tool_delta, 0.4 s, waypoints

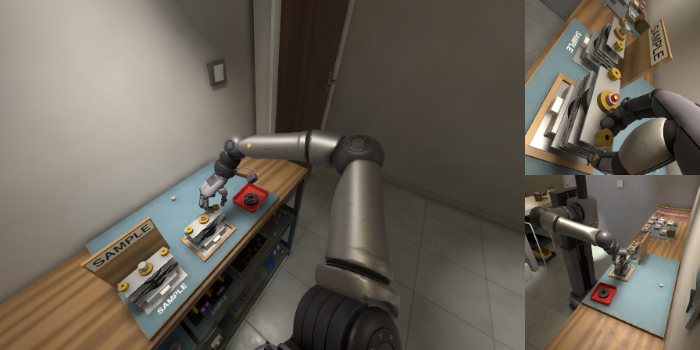R -142 462 369, 2 100 0, -85 1 -53, 24, tips 12 21 104, 20 58 105, 5 58 105, -8 33 55. Base. Camera 583, 0 67 74, 100 0 0

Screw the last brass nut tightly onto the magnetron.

R499503499499498383501t500500500i500500500m500500500r500500500 B500500500
